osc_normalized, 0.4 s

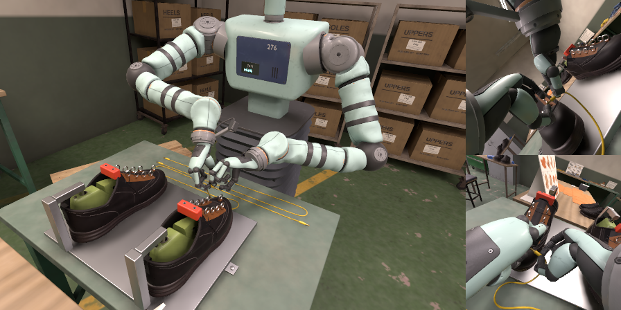R 483 65 80, -1 45 -89, 99 -10 -6, 0, tips 15 33 90, 16 44 92, 5 37 53. L 490 88 93, 66 -19 -73, -67 29 -68, 8, tips 14 -24 91, 15 -52 92, 5 -36 58. Base. Camera 927 361 491, -76 -41 -50, -50 86 6

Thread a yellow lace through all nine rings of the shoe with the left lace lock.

[0.188, -0.005, -0.051, 0.260, 0.046, -0.144, 1.00, 0.000, 0.000, 0.000, 0.000, 0.000, 0.000, 0.000, 0.000, 0.000, 0.168, 0.066, 0.063, 0.270, 0.080, -0.268, 0.86, 0.000, -0.016, 0.001, 0.000, 0.000, 0.000, 0.000, 0.000, 0.013, 0.000, 0.000, 0.000]
